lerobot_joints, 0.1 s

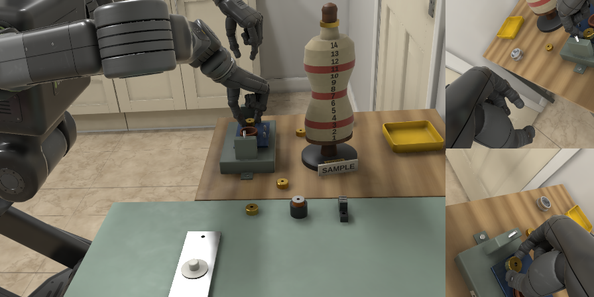R joints 111 21 -110 112 57 -56 75, 474 31 60, 0 -1 -100, 85 52 0, 8, tips 16 31 124, 15 63 126, 6 44 63, -10 41 57, -21 41 51. L joints 111 73 -94 124 82 -59 24, 457 242 139, 0 0 -100, -86 51 0, 16, tips 15 -25 124, 15 -68 125, 7 -44 74, -10 -40 66, -22 -39 59. Torso joints 182. Base. Camera 560 -923 518, -14 87 -48, 99 10 -10
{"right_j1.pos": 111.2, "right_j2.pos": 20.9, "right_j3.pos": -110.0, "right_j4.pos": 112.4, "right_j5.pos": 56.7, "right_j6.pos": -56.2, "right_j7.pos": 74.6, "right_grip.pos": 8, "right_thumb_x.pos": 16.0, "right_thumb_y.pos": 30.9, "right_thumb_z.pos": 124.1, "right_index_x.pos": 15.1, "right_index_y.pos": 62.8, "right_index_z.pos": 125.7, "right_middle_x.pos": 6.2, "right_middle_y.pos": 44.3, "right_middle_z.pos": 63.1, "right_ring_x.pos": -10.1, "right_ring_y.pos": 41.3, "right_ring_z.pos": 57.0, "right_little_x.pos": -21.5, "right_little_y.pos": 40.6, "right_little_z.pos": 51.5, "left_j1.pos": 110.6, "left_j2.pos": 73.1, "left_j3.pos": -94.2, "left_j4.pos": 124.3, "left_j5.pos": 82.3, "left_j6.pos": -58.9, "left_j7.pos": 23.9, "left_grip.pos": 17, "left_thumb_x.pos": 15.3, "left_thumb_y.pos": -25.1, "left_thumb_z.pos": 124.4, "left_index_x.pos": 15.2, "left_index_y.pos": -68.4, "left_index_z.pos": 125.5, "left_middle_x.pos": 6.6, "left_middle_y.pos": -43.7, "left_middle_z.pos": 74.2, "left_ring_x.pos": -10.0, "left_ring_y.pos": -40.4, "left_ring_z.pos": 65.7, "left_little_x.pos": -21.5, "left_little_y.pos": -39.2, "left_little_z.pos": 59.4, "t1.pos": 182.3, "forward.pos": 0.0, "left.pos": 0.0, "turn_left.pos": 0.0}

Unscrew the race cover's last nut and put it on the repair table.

{"right_j1.pos": 112.6, "right_j2.pos": 23.8, "right_j3.pos": -112.2, "right_j4.pos": 109.7, "right_j5.pos": 66.7, "right_j6.pos": -42.2, "right_j7.pos": 50.5, "right_grip.pos": 0, "right_thumb_x.pos": 16.0, "right_thumb_y.pos": 33.4, "right_thumb_z.pos": 123.1, "right_index_x.pos": 15.6, "right_index_y.pos": 58.8, "right_index_z.pos": 124.7, "right_middle_x.pos": 6.2, "right_middle_y.pos": 45.3, "right_middle_z.pos": 62.4, "right_ring_x.pos": -10.4, "right_ring_y.pos": 41.5, "right_ring_z.pos": 56.9, "right_little_x.pos": -21.4, "right_little_y.pos": 41.6, "right_little_z.pos": 51.6, "left_j1.pos": 110.7, "left_j2.pos": 73.2, "left_j3.pos": -94.2, "left_j4.pos": 124.4, "left_j5.pos": 82.4, "left_j6.pos": -59.0, "left_j7.pos": 23.8, "left_grip.pos": 16, "left_thumb_x.pos": 15.4, "left_thumb_y.pos": -25.3, "left_thumb_z.pos": 124.4, "left_index_x.pos": 15.1, "left_index_y.pos": -67.9, "left_index_z.pos": 125.4, "left_middle_x.pos": 6.5, "left_middle_y.pos": -43.8, "left_middle_z.pos": 74.4, "left_ring_x.pos": -10.0, "left_ring_y.pos": -40.4, "left_ring_z.pos": 65.4, "left_little_x.pos": -21.3, "left_little_y.pos": -39.3, "left_little_z.pos": 59.5, "t1.pos": 182.1, "forward.pos": 0.0, "left.pos": 0.1, "turn_left.pos": 0.0}
